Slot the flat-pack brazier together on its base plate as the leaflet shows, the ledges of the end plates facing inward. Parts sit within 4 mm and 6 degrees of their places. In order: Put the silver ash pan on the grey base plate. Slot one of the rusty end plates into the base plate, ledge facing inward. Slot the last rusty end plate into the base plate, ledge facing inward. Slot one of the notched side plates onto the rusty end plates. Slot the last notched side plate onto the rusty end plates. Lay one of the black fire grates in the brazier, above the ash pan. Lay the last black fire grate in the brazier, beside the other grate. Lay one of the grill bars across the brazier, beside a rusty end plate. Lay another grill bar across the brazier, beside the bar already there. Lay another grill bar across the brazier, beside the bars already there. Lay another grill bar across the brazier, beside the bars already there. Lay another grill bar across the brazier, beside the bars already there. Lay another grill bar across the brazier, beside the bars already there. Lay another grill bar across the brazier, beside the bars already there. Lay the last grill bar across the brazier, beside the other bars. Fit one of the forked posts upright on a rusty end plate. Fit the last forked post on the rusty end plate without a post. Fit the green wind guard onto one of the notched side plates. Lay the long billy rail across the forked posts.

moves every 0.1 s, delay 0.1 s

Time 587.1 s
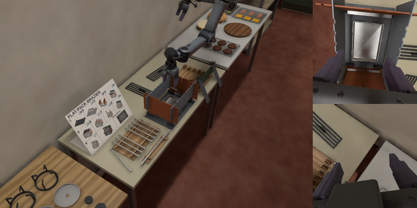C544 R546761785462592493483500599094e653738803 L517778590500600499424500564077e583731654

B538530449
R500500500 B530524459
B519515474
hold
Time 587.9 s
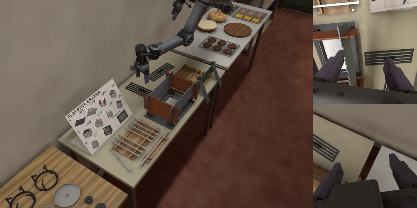C544 R535761788461592499498500600094e643738788 L478778600500600499434500575077e548731653

hold
L499510510499499501500
L498522520498498501500
L498532529496496502500
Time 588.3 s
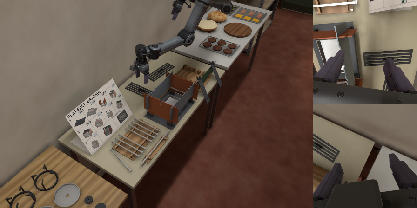C544 R535761788461592499498500600094e643738788 L477781603499600498433500574077e550732653

L496536532495494504500
L496539535495494505500
L496538535495494505500
L496538534495494504500
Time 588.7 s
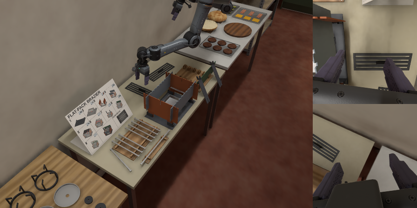C544 R535761788461592499498500600094e643738788 L476797618494599490427502569077e560736655

L495538534495494505500
L495538534495495505500
L496539535495495505500e501500501
L495539534495494505500e495500506
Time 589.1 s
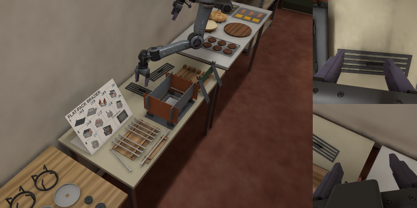C544 R535761788461592499498500600094e643738788 L474815633488598482421502562077e566737652

L496538533495495505500
L496532525496496505500
L498525517498497503500
L498513508
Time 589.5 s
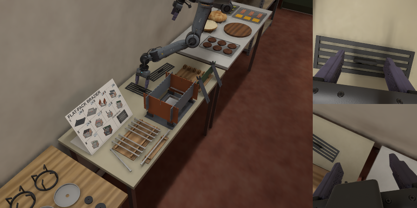C544 R535761788461592499498500600094e643738788 L472831646483595474417500555077e562736656

L499503502
L500500500
hold
hold
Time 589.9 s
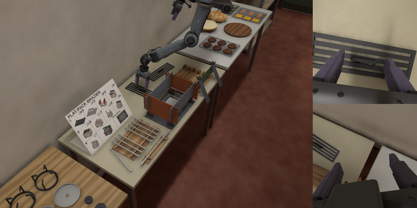C544 R535761788461592499498500600094e643738788 L472833647483595474416500555077e560736657

hold
L501500500
hold
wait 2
L500512500
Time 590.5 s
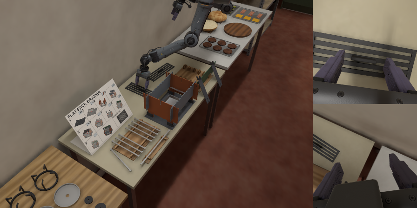C544 R535761788461592499498500600094e643738788 L472833647483595474416500555077e560736657

L500523500
L500524501
L499520501
L500512500
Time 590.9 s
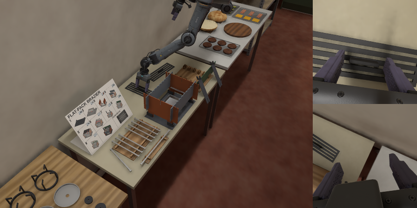C544 R535761788461592499498500600094e643738788 L472840647483595474416500555077e554735660

hold
hold
hold
L500500500500501500460
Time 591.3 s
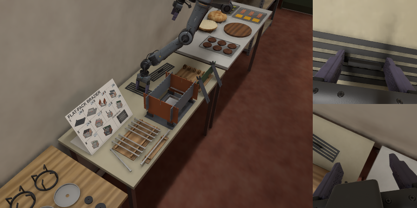C544 R535761788461592499498500600094e643738788 L472844647483595474416500555077e551734661

L500500500500500500460
L500500500500500500460
hold
L500500500500500500460
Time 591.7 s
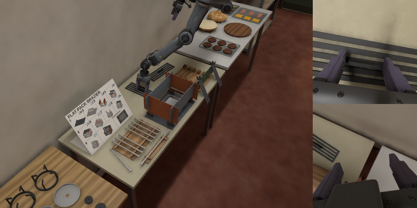C544 R535761788461592499498500600094e643738788 L472844648483595475417500555064e551734661

L500500500500500500490
L500500500500500500490
L500500500500500500490
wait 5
R508509500500500497500 L500488500500503500500
R517520500500500493500 L500474500501508499500
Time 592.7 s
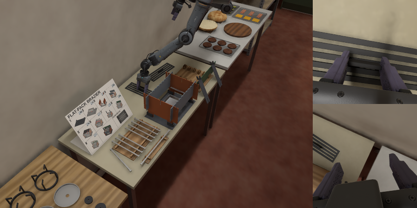C544 R535762788462592499498500600094e643738788 L472843648483595475417500556059e552734661

R525530500500500488500 L499466498501517497500e527505482
R529535500500500485500 L498461497502525496500e524503481
R531537500501500484500 L499460497503528496500e520500482
R532537500501500484500 L501461494503529496500e515499485
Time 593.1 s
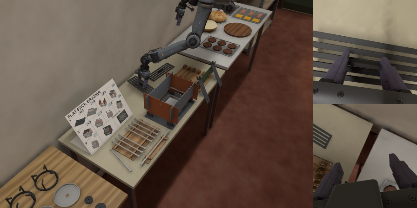C544 R547776789480598499498500600094e647737787 L473828648482597483438502578059e563736653

R529533501500500486500 L501463493502529497500e511499488
R524527500500500489500 L501463491502529498500e508499491
R514516500500500494500 L503464489502530499500e504499494
R504505500500500498500 L504465488502530500500e500499495
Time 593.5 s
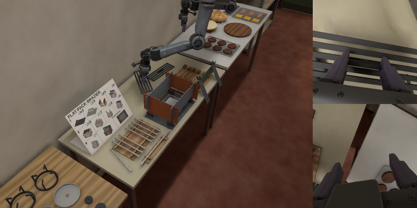C544 R559789789499600500498500600094e650736788 L474813644481598495479501598059e568736648

L504467486502529501500e496497494
R498499500 L505467483502529502500e492495491
L507469480502529502500
L507470478502529503500e493484467
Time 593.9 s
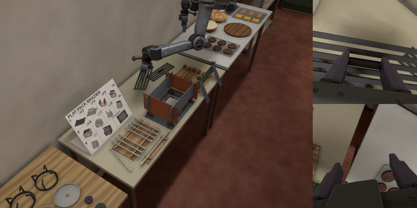C544 R560789789500600500498500600094e650736788 L477799638480598507524498597059e567734645

L508472477502529504500e499476452
L510473475502529505500e505470447
L511471472502526505500e509465448
L512470469501521504500e510462452
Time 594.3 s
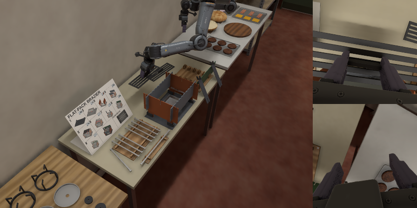C544 R560789789500600500498500600094e650736788 L482788628480596519564498577059e567725626

L512473468501512503500e511464459
L511479471e511469469
L507487482e507481483
Le502493494
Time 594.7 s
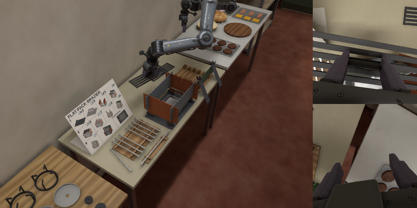C544 R560789789500600500498500600094e650736788 L487779615480595523575500566059e572710609

hold
hold
hold
hold
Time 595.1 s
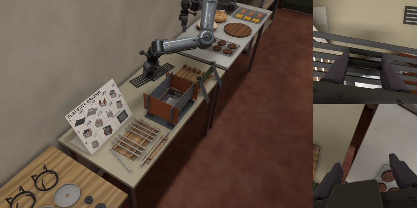C544 R559789789500600500498500600094e650736788 L487779615480595523575500566059e572708607

L499497498
hold
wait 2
B500499501
B502494511
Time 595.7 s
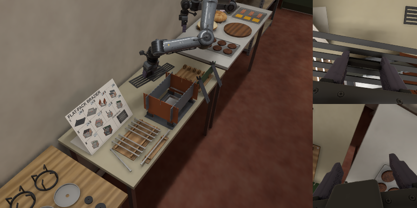C544 R559789789500600500498500600094e650736788 L487778615480595523575500566059e572708607

B507485527
B512477544
B516471555
B517469559
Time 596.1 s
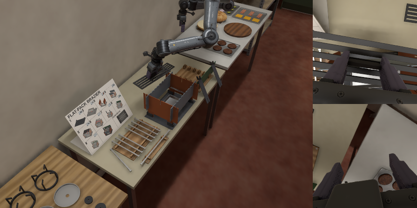C544 R554789791500600500490500600094e644736798 L495778612478595522569500572059e581708611

B515471555
B512476545
B508485529
hold
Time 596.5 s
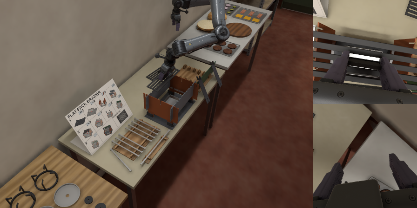C544 R542789795500600500474500596094e630736816 L514778608475595518556500583059e599708622

hold
hold
hold
hold
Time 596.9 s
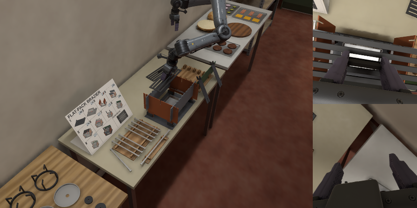C544 R540789795500600500472500596094e628736818 L516778608474595517555500584059e600708623

hold
L500510500e502496497
L500523500e502492494
L501527501e500492494
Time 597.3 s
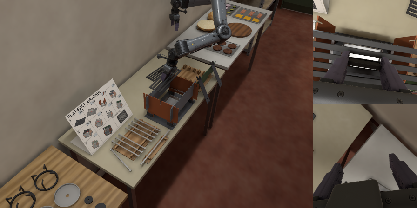C544 R540789795500600500472500596094e628736818 L515780608474595517555500584059e600707622

L501522500e498495496
L501512499e499497498
L500502499e500498498
hold
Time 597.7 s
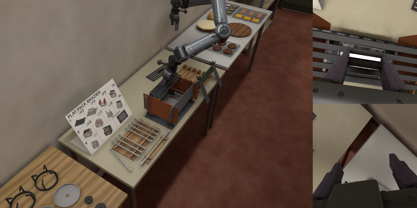C544 R540789795500600500472500596094e628736818 L516791608474595517555500584059e600705621

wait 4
L499498499
hold
L499497499
hold
hold
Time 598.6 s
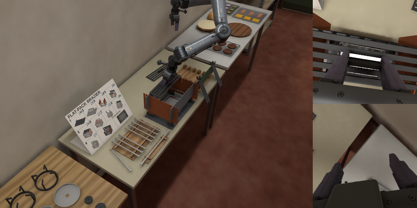C544 R540789795500600500472500596094e628736818 L516791608474595517555500584059e599705621

L502502499500501500500
L503506498499501500500
L503507498
L503508499
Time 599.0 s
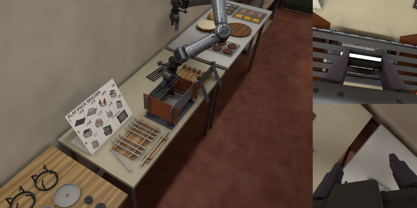C544 R540789795500600500472500596094e628736818 L516793608474595517556500583059e600706621

L501509499
L500510499
L500515500
L499522500e491500500
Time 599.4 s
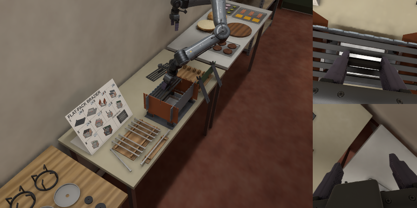C544 R540789795500600500472500596094e628736818 L517799608475595517556500583059e599707622

L500527500e488497497
L500527498e486501499
L500527499e485503502
L499526500e483503502
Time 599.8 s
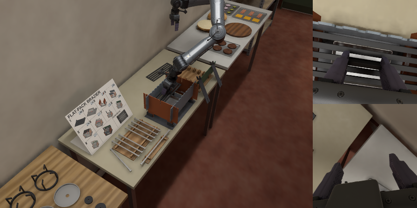C544 R540789795500600500472500596094e628736818 L517812608475595517556500583059e593708622

L498522500e483503502
L497518501e484503502
L498515500e486502502
L499511499e489502502
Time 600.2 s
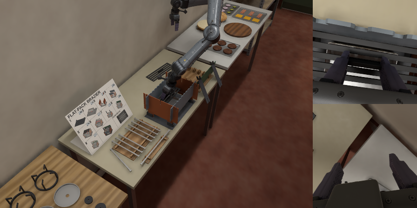C544 R540789795500600500472500596094e628736818 L516823609474595517556500583059e586709624

L500505499e494500500
L500500499
hold
hold
L500500499500501500518
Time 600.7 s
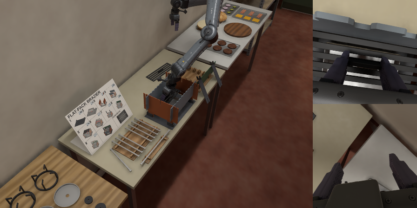C544 R540789795500600500472500596094e628736818 L516825609474595517556500583059e582710625

hold
hold
hold
hold
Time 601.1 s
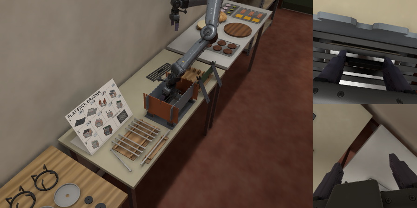C544 R540789795500600500472500596094e628736818 L516825608474595517556500583077e582710625

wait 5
L501501501
hold
hold
hold
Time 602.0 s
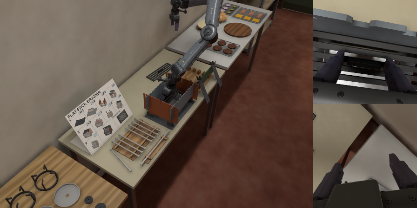C544 R540789795500600500472500596094e628736818 L516825609475595517556500583077e582710625

L499487500e508488490
L500472500e517477481
L500459499
L499452502
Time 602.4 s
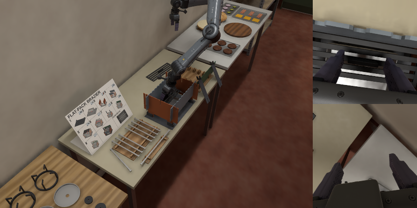C544 R540789795500600500472500596094e628736818 L516819609475595517556500583077e586705620

L497448505
L495449509
L491452517e508468487
L487458525501499500500
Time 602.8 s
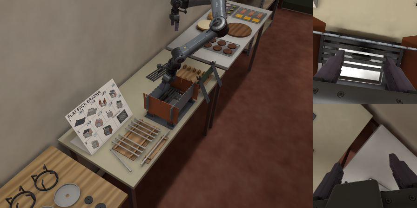C544 R540789795500600500472500596094e628736818 L515797611475595517556501583077e593688611

L482472534502492498500
L478488540503484496500
L478504542505474494500
L480514540507466492500
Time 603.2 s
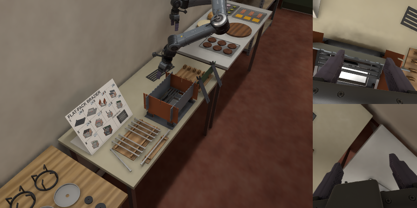C544 R540790795500600500472500596094e628736818 L507784625476596516545497589077e591686610

L482520539507462491500
L484522538506461491500e482545530
L487523539506461492500e484542533
L491523540505461492500
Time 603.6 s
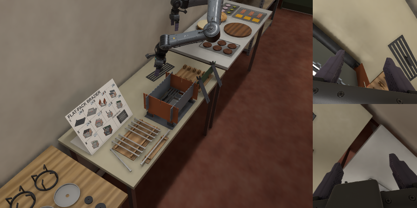C544 R540789795500600500472500596094e628736818 L499792642480597513489485598077e583705621

L494523540504461492500
L496523540504461493500
L500524541504461493500
L503524541503461493500e498528539
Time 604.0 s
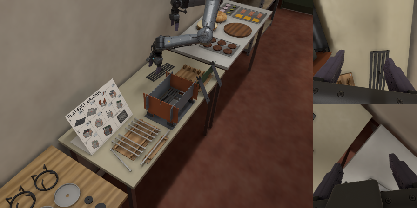C544 R540789795500600500472500596094e628736818 L496802660485598509434483573077e577720636

L506523541502461494500e502526540
L509523540502461494500e506522539
L512522539501460494500e510520538
L513522540500460495500e512517537
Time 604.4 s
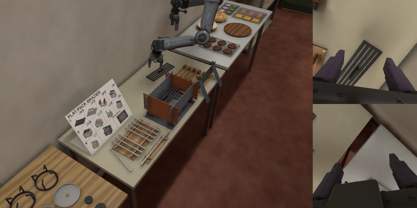C544 R540789795500600500472500596094e628736818 L499813679491599506403490521077e578731653

L514522539500461496500e514514535
L515522538500461496500
L515523538499461496500
L514524537499464496500
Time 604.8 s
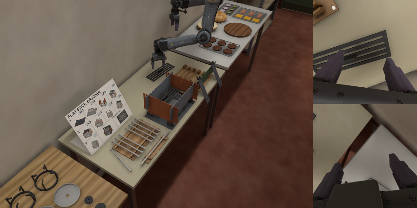C544 R540789795500600500472500596094e628736818 L505823696496600502408497460077e583738669

L511522531499474498500
L507519522499485499500
L503511510499493500500
L501503503
